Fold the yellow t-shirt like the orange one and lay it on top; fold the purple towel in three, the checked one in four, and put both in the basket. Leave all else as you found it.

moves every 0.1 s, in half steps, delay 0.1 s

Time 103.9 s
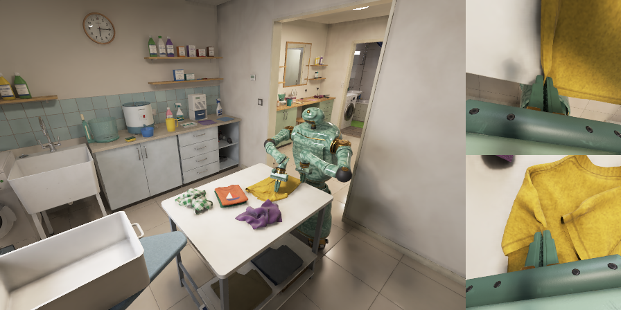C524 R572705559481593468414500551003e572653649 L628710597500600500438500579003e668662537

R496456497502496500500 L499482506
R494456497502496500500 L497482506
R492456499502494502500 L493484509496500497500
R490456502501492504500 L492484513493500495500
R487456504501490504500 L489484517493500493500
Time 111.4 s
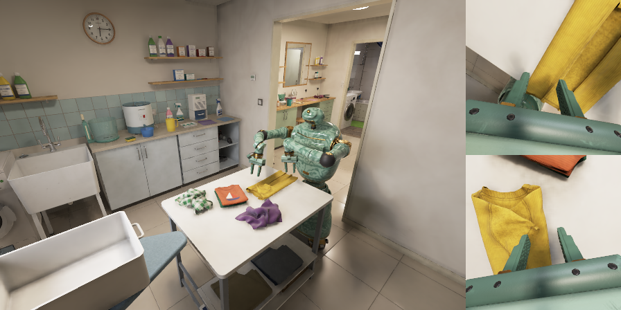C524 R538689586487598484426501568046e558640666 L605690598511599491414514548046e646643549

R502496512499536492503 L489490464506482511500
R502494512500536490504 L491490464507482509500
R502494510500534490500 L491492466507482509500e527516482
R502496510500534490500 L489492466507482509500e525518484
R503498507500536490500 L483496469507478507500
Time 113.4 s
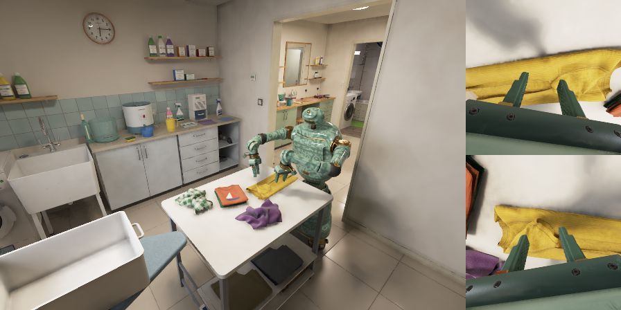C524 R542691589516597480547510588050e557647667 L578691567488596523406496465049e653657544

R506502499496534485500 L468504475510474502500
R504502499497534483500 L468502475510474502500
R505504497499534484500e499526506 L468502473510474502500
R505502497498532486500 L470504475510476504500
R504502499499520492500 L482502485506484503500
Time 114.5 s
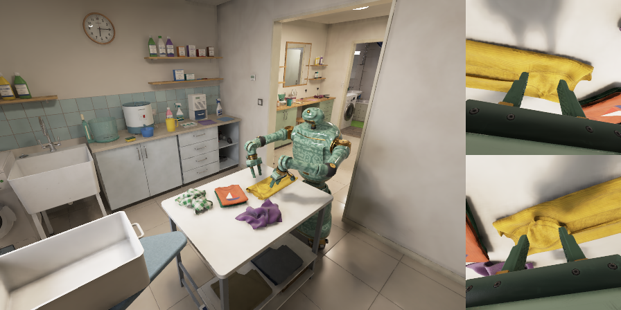C524 R543692588523593470579500562050e556654670 L567692557477593530421500438049e649659548

Re490510500 L502496500e497514493
Re486516502 L500498502e496518489
R500496500e484516501 Le496516485
Re482518501 Le495518483
Re480522501 L502494500e493522483
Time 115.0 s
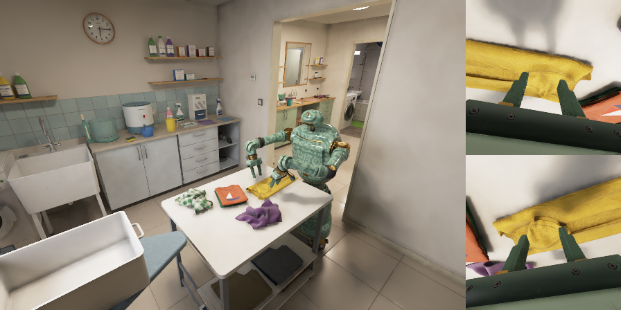C524 R543692588523593470578500562050e553657670 L567692557477593529421500438049e648663546

Re480524501 Le493524481
Re480524499 Le493524481
Re480524499 Le491524480
Re480524497 Le491524482
Re480524497 Le491522482
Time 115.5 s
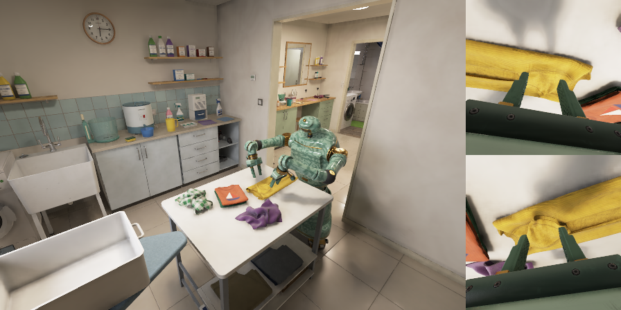C524 R543692588523593470579500562050e548663670 L567692557477593529421500438049e646669541

R502498500e483522495 L500498500e490520484
Re485520496 Le490520486
Re486518496 Le492518489
R502500502e488514496 L502500502e493514491
Re492512499 Le495512493
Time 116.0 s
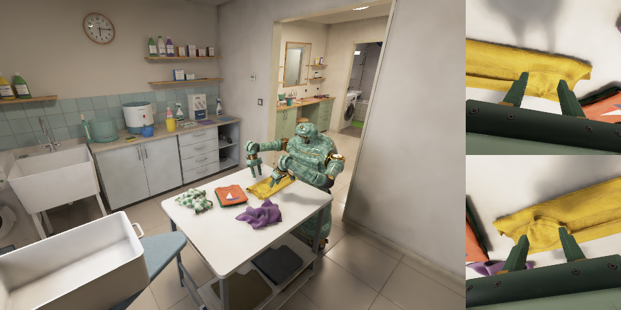C524 R543692588523593471579500562050e543669669 L567692557477593529421500438049e643674537

R502500500 L500500502
hold
hold
hold
hold
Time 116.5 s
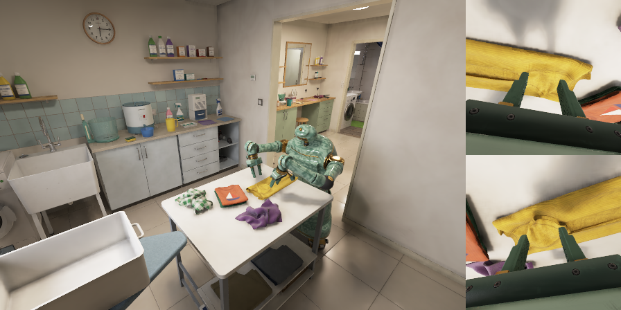C524 R543692588523593471578500562050e542670668 L567692557477593529421500438049e642675536

L502500500
hold
R488508488498500500500 L487508492500500502500
R468520469496500501500 L463520478499500506500
R455528454493502503500 L444528467499500506500
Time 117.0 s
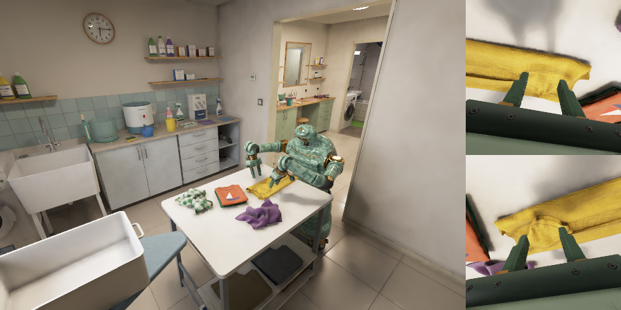C524 R541693586523592470578501562050e543670667 L565693556476593529421499439049e642675537

R451528450493502505500 L441530462499498506500
R451526450493500505500 L443528465499498508500
R451526450493500505500 L443530465496500510500
R463520464493500503500 L456522473
R482510483 L478508488
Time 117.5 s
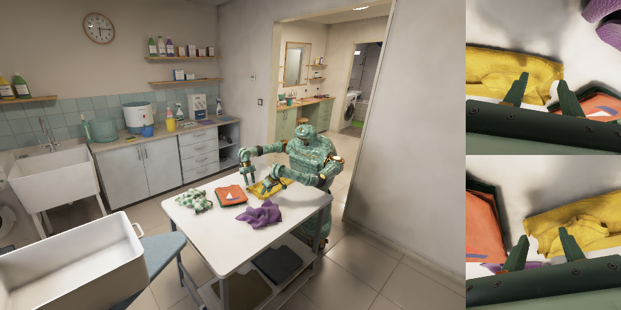C524 R528701573521591465579506562050e549670655 L549701546471591529421494438049e633675544

hold
hold
L500502500
R498506498502500500500 L498508500502500500500
R496514497502500498500 L496514497502500498500
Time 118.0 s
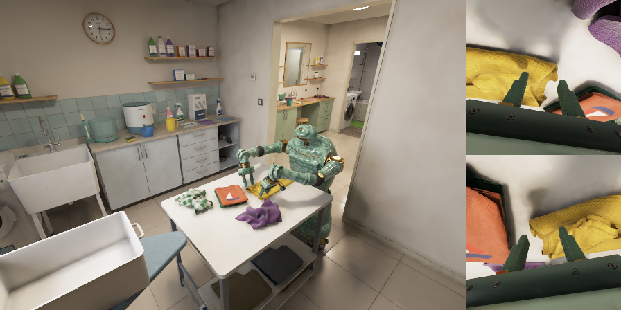C524 R527702572521591464579507562050e551669652 L548702546470591528422493438049e631674546

R497518495503500496500 L494518497503500496500
R496520497503500496500 L494520497503500496500
R500518498503500496500e508506485 L498520500503500496500
R502520500e499512494 L500522500
R500524500502500498500e500514498 L500522500
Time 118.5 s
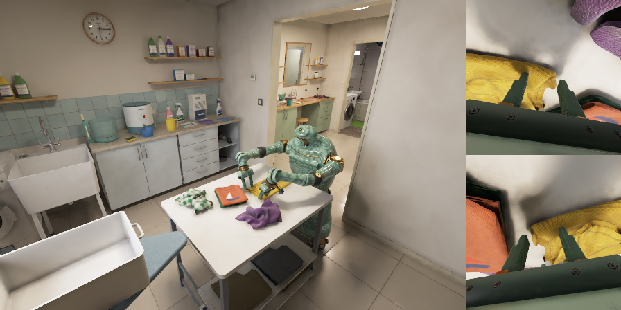C524 R526707571524591466579503562050e555669648 L546707545473591531421497438049e628675548

R500520502e502510498 L502518500500500498500
L504514501
hold
R500506500 L500510500
hold
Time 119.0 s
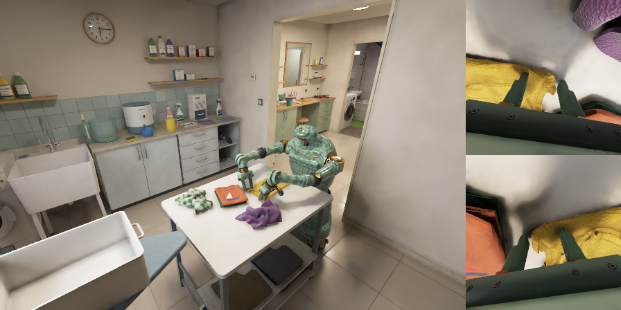C524 R526710571524591467579502562050e555671647 L547709545473591531421498438049e628677548

hold
R502504500500500500492 L502510502500500500493
R506504503500500500483 L506510503500500500485
R505504505 L505508505
R505504505500500500492 L506510503498498502490
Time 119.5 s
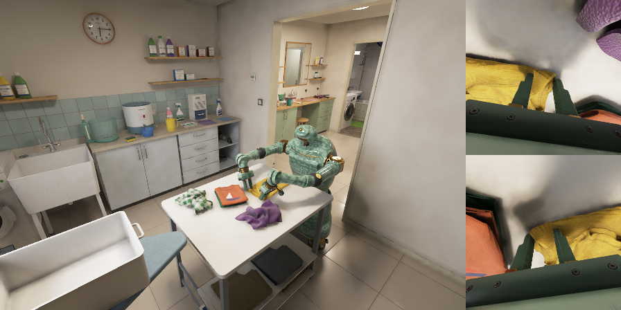C524 R527710572524591467579502562033e554672648 L547709546474591532421499438034e628677548

R507504505 L507508505
R508504503500500500492 L507508505500500500493
R507504505 L507510505
R507504505500500500491 L505510505500500500493
R507504505 L507508505
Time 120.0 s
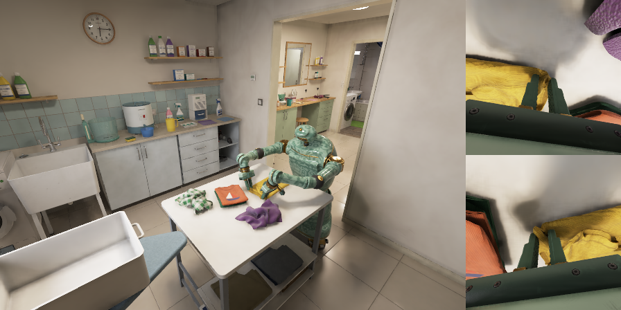C524 R529710573524591467579502562017e551674652 L549709547473591531422498438017e631679545

R507504505500500500495 L507508505498500500495
R507504505 L507508505500500498495
R507504505 L507508507500500498500
hold
hold
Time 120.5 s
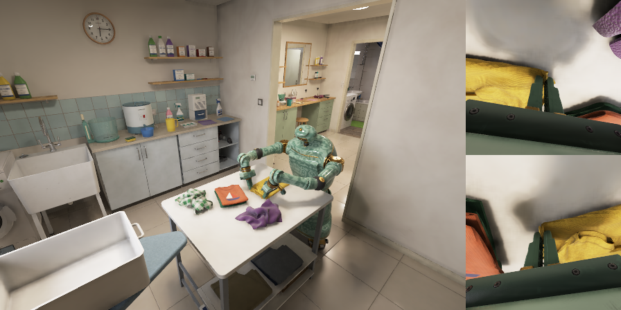C524 R531710574524591466579502562004e549676655 L551709548473591531422498438005e633681544

L502508500500500498490
hold
hold
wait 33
R502490502 L505494505498500502500
R503476505500500502500 L511480508
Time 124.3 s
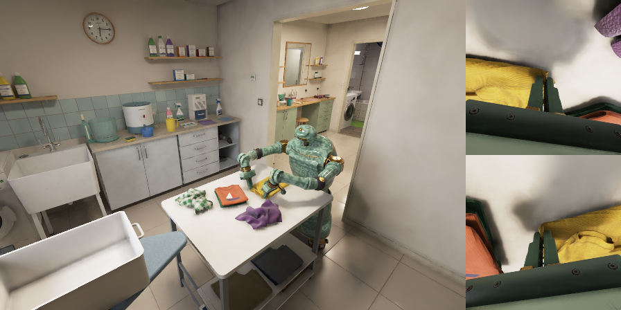C524 R531710574524591466579502562004e548676655 L551709548473591531422498438005e633681543

R505466505497500504500 L515468510497500504500
R507462507495500505500 L514462512497500504500
R514458512495500507500 L518458517495500507500
R521456520494500509500 L523454522493500509500
R527452524493500509500 L527450524493500509500
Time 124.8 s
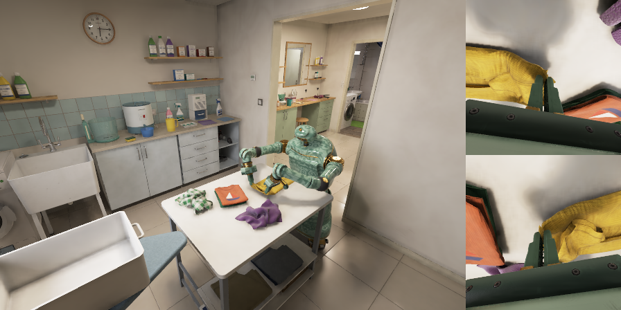C524 R533701576520591464578508562004e546673659 L554701552469591528422492438004e637680540

R529454525493500507500 L527452524493500509500
R530464527493500507500 L528462527495500507500
R532474529495500507500 L532474527495500507500
R532478531495500507500 L534478530495500507500e518512489
R534480530495500507500 L534480532495502507500
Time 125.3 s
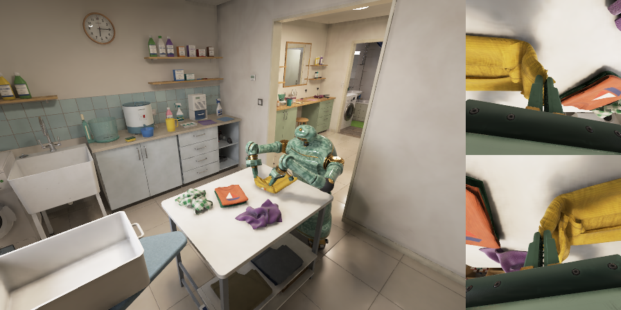C524 R540691583512590458578518560004e541673669 L562691558462590522423482438004e643679536

R534480530495498507500 L532478529495502507500
R534480530495498505500 L532480529493500507500
R534484532495500505500 L534484530495500505500
R534490532495500505500e492514523 L534490532495500505500
R534494530495500505500 L534494532495500505500
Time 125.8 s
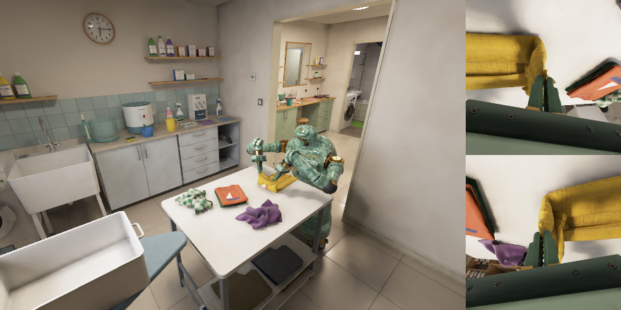C524 R549687591506588454576526559004e539674677 L571687566456588517424474440004e647680533

R534496530495500505500 L534494532495500505500
R534492532495500505500 L534492532497500506500
R534492532497498506500 L534490532497502506500
R534492530497498506500 L534492530495502505500
R532494527495500505500 L532494529495500505500
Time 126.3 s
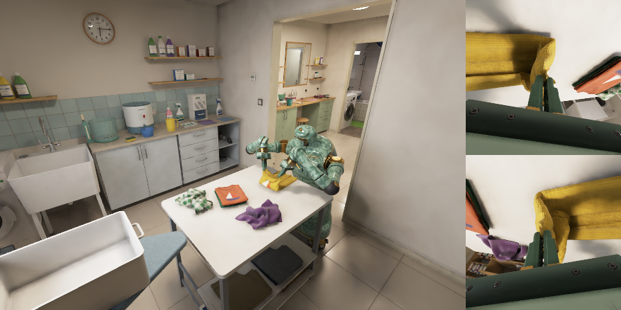C524 R557685599502587450575532558004e537677683 L579685574451586514426468441004e650682531

R521496520 L519496519
L507498507
hold
hold
hold
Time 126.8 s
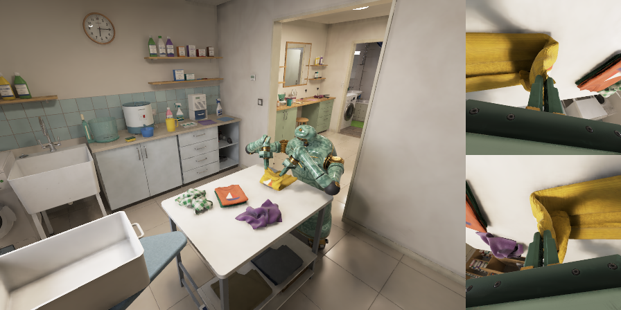C524 R561685602501586449574534558004e537677685 L582685577450586513427466441004e650682531

hold
R500500500e502500500 L500500500e502500502
Re506498503 Le505500505
hold
R502500502e507494509 Le511496506
Re510492512 L500502500e515492506
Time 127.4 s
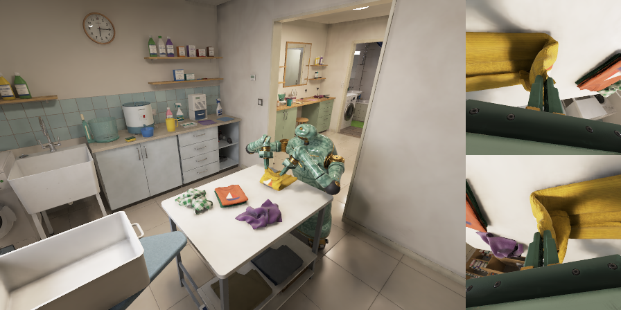C524 R561684602501586448574534558004e538677686 L582684578450586513427466442004e651682532

Re512488514 Le519490509
R502502500e512488512 L502502500e519492509
Re514486514 Le520490511
Re516486515 Le522488512
R502500502e518484515 Le522486514
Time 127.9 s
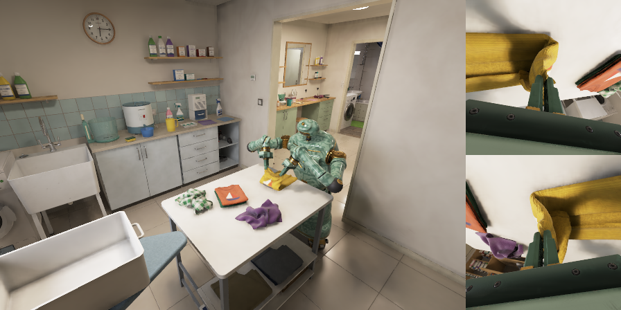C524 R560685602501586448574534558004e541674689 L582685577450586513426466441004e656679534

Re518484515 Le522484514
Re518482515 L502502500e522484514
Re518482515 Le522484514
Re518482513 Le522484516
R500500502e520482513 Le522482516
